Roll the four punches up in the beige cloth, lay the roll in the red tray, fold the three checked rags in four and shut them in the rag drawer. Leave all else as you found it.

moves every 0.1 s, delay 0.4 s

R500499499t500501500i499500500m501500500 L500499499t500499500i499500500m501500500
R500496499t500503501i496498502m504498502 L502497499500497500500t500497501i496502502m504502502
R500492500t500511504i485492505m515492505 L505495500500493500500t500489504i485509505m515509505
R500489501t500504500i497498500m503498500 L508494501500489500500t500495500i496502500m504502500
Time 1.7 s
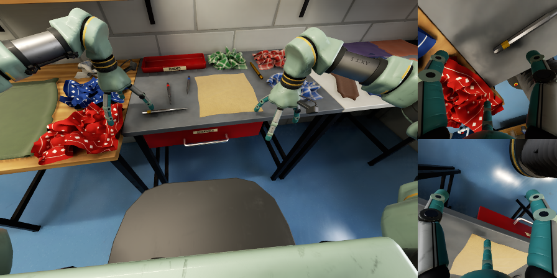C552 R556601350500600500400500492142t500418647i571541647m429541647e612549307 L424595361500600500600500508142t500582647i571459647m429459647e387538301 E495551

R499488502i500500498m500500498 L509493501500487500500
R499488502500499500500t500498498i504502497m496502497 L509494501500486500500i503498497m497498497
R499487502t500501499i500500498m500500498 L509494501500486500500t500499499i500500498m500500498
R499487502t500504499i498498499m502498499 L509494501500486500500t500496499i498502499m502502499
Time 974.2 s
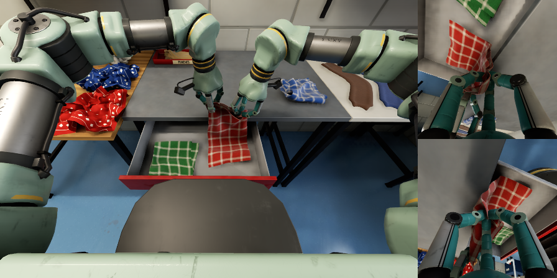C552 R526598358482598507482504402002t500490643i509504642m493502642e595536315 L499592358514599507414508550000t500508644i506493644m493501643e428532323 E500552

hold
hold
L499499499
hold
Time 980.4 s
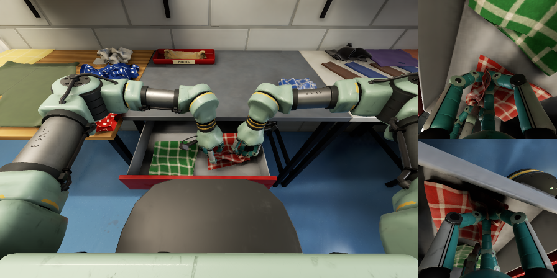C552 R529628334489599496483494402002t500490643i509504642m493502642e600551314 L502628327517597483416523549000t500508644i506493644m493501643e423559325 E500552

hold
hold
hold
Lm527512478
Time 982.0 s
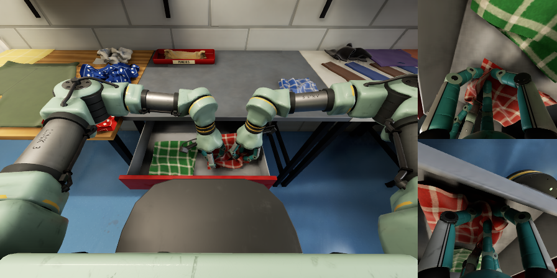C552 R529630333490599496483494402025t500479646i518510647m482510646e599552314 L501629325517597481416524549019t500517646i516492647m484490647e423560325 E500552

R499499497t500494500i504502500m497502500 Lt500505500i503499500m498498500
R499499497t500496501i502501500m498501500 L498499498t500501500i501499500m499499500
R499499497t500494501i504502500m496502500 Lt500501500i503498500m498498500
R499499497t500495501 L498498498m498499500
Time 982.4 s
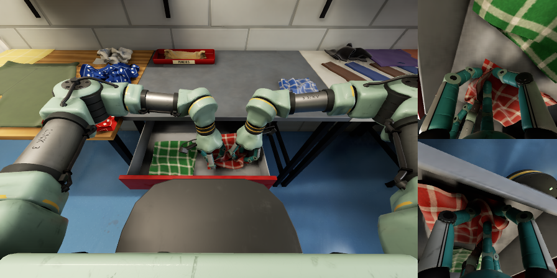C552 R528630332490599496483494402031t500476646i520511647m480512646e599552314 L501629325517597481416524549023t500521647i516490647m483491647e423560325 E500552

R499499497
hold
hold
R500499499t500500499i498499500m501499500
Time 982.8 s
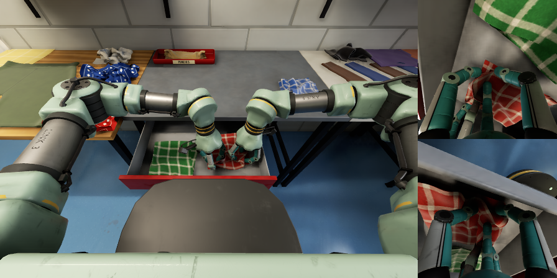C552 R528630331490599496483494402038t500471647i523513647m477513646e599552314 L501629324517597481416524549028t500523647i519489647m482489647e423560324 E500552

Rt500505498i494497498m506497498 Lt500499500
Rt500509497i489494496m510494496
Rt500511497i487493494m513493495
R499495499i492495496m508496497 L500495499
R499486499t500503500i498499500m502499500 L500487499
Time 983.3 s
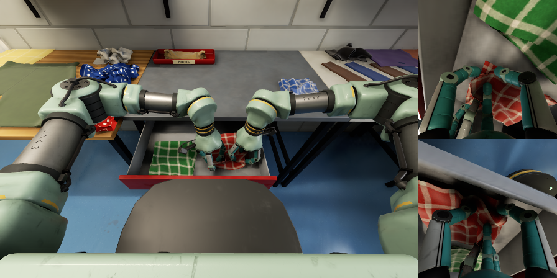C552 R528630331490599496483494402041t500469646i524513647m476513646e599552314 L501629324517597481416524549030t500523647i520488647m480489647e422560324 E500552

R499478499t500499501i502501502m498501502 L500479498
R500473500t500498502i503502503m496502503 L500474498
R500471500t500493503i510506504m490506504 L499472499t500501500
R500471500t500493502i510506503m490506503 L499472500
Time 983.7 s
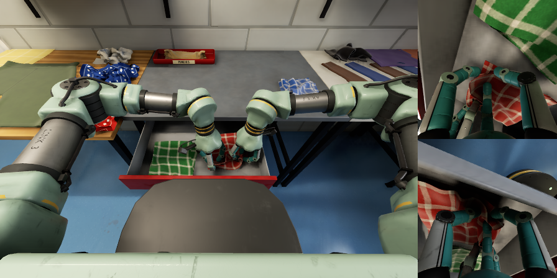C552 R528629331490599496483494402016t500480643i512507642m488507642e599552314 L501628324517597481416524549029t500522647i520488647m480489647e422560324 E500552

R500474500 L498475500501500500500i501500500m499500500
R500483499 Lt500501500
L499492499
hold
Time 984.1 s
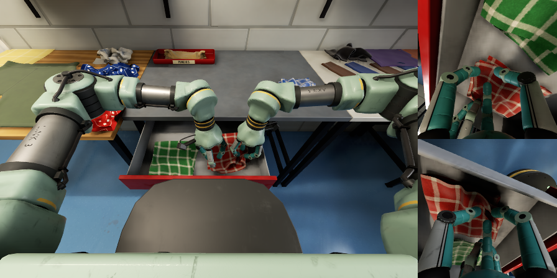C552 R528621331490599496483495402028t500476646i518511646m481511646e600546314 L501620324517597482416524549030t500523647i520488647m480489647e422554325 E500552

hold
R502482500t500499500i501501500 L496482502504504499500t500502500i502499500m498499500
R504464500501500500500 L493466505508507498500
R506451500501499501500 L491453507511511497500i501499500
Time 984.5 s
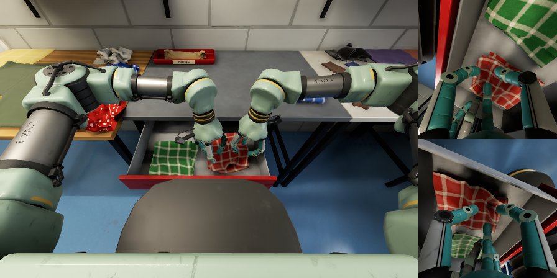C552 R528616331490599496483494402039t500472646i524514647m476514647e600544313 L501616324517597482416524549031t500524647i521488647m480489647e421552325 E500552

R507450500501498501500 L491452508511512498500
R508456501 L493458509510513499500
R509463501501498500500 L495464510508514500500m499499500
R509471501501496499500 L498471511506515501500
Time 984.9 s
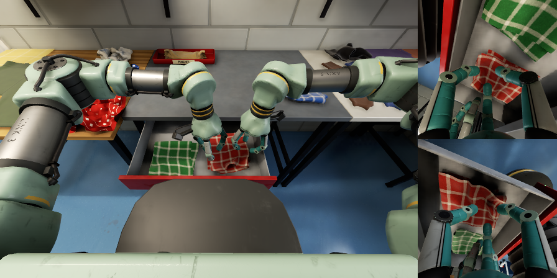C552 R531609329490599497481495402041t500471646i525515647m476514647e603540308 L500609324517598487421521557035t500526647i522487647m478488647e421547324 E500552

R509476501501494499500m499501500 L500476512504517502500t500501500i501499500
R510480501501492498500 L503479512503518503500
R511483501501490498500 L504481513503519504500
R511484501501487497500 L505482513504520505500
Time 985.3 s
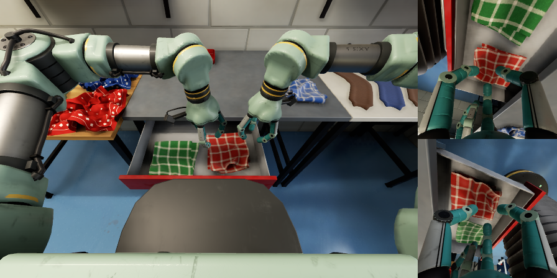C552 R533595332489599497486496401041t500471646i525515647m476514647e604532308 L497595330517598495430516569036t500526647i522487647m477487647e418535322 E500552

R511486501502485497500t500499500i501500500m499500500 L505484514504520505500t500501500i501500500m499500500
R511487501502483496500 L506485514504521505500
R512488501502482496500 L507486515503521505500m499499500
R512489500502481496500 L507488515503522505500
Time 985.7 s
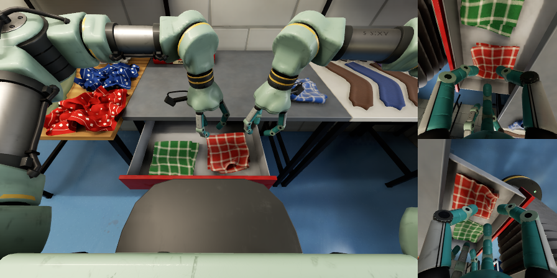C552 R536589333492600497497497400042t500471646i525515647m475515647e605527306 L498589334512599495445511583037t500527647i523486647m477487647e423529322 E500552

R511489500502481496500 L507490515503522505500t500501500i501499500
R510490500502481497500 L507491515503522504500
R510491500501482497500 L506493515503521503500m499500500
R509492499501483498500 L506494515502520502500
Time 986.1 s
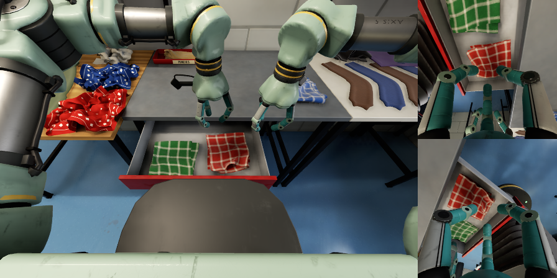C552 R540586333496600498517499401043t500470646i526515647m474515647e606524304 L500585339505600497466505594039t500528647i524487647m476486647e430523321 E500552

R508492499501483499500 L506496515502520501500
R508492498500484499500 L506498515501520500500
R508492498500484500500 L506498515501520500500
R507492499500484500500 L506499515501519500500
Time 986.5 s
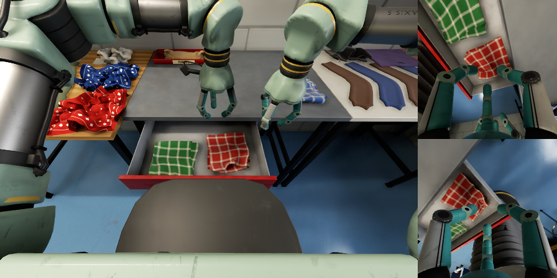C552 R544583334500600500537500407043t500470646i526515647m474515647e607521302 L502583345501600499490501599041t500528647i525486647m475486647e436520321 E500552

R506493499500484500500 L506499515500519500500t500501500i501500500
R506493499500484500500 L506499515500520500500
R506493498500484500500 L506499515500521500500
R506494498500484500500 L506499516501521500500
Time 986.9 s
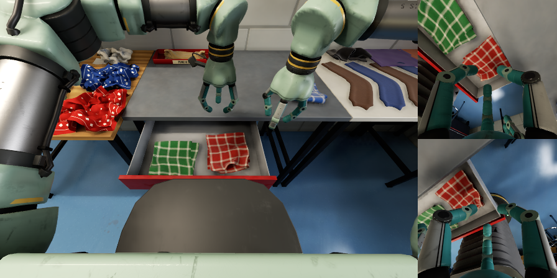C552 R547581333500600500553500415043t500470646i526515647m474515647e608519300 L505582350500600500513500599041t500528647i525486647m475486647e441519321 E500552

R506494498500483500500 L507499516501521500500m499499500
R505495498500483500500 L507499516501521499500
R505495498500483500500 L507499515500521499500
R504495499501483500500 L506498515500521499500
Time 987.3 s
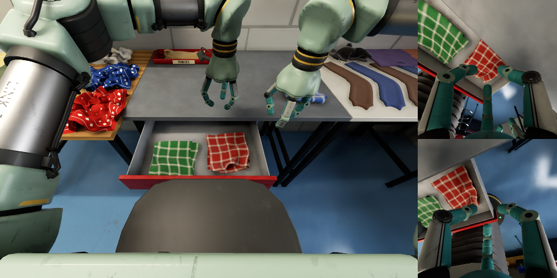C552 R549579333500600500568500427043t500470646i526515647m474515647e610518298 L507582355500600499535501594042t500529647i525486647m475486647e446520321 E500552

R504495499501483500500 L507498515500521500500t500501500i501499500
R503496499500482500500 L507498516501522500500
R503497498500483499500 L507499515501521500500
R502498499500488499500 L504499511501515500500
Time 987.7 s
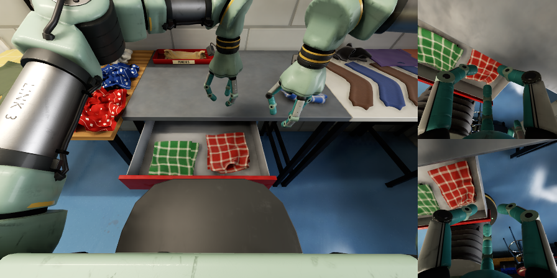C552 R551578333500600500581500441043t500470646i526515647m474515647e611518296 L509582361500600499556500583043t500529647i525486647m474485647e451521321 E500552

L502499505
L500498501500503500500m500500499
hold
hold
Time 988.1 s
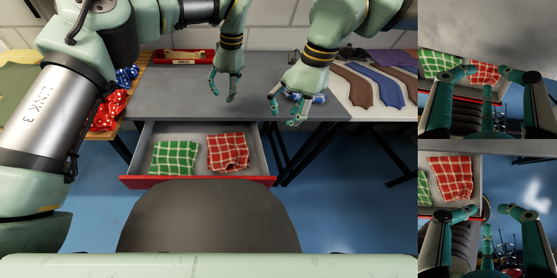C552 R552577333500600500590500457043t500470646i526515647m474515647e611517295 L512582366500600500574500568044t500530647i526485647m474485647e457523321 E500552

hold
hold
B500498500
B499492500
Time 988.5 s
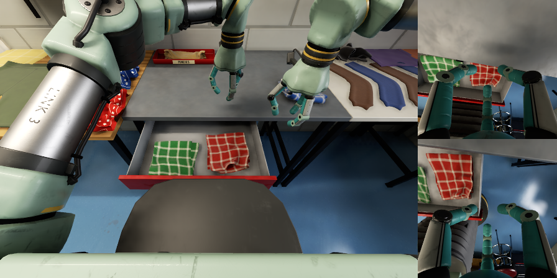C552 R552577333500600500591500459043t500470646i526515647m474515647e611517295 L512582367500600500576500565044t500530647i526485647m474485646e459523321 E500552

B499482500
R502499498 B498472500
R504500498500500501500 B498463500
B497455500
R501499499 B497449500
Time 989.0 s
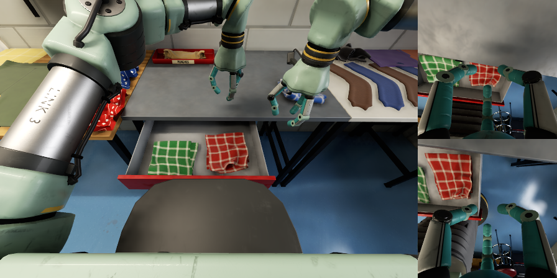C552 R554577333501600500591499459043t500470646i526515647m474515647e615517295 L514582367500600500575500566044t500530647i526485647m474485646e462523321 E500552

B497443500
B496439500
B496436500
B496434500
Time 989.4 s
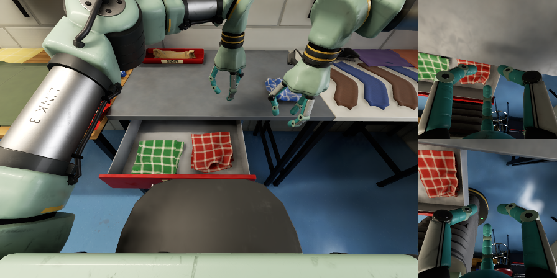C552 R561576330500600500592500460043t500470646i526515647m474515647e621515293 L521580364500600500575500566044t500530647i526485647m474485646e468521317 E500552

B496433500
B496435500
B496438499
B496442499
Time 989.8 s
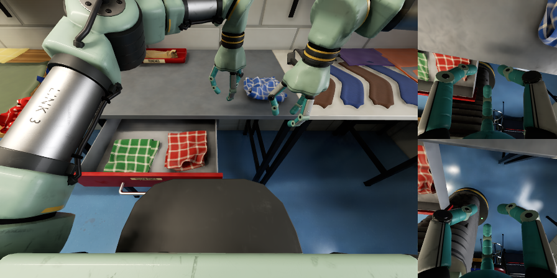C552 R561574332500600500591500458043t500470646i526515647m474515647e620514293 L521579366500600500576500565044t500530647i526485647m474485646e467520321 E500552

B497448500
B497455500
B498462500
B498471500
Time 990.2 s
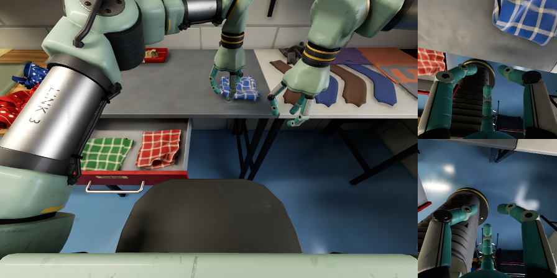C552 R561577331500600500591500459043t500470646i526515647m474515647e619517293 L521582365500600500576501565044t500530647i526485647m474485646e467523319 E500552

B499480500
B499490500
B503497500
B510499500
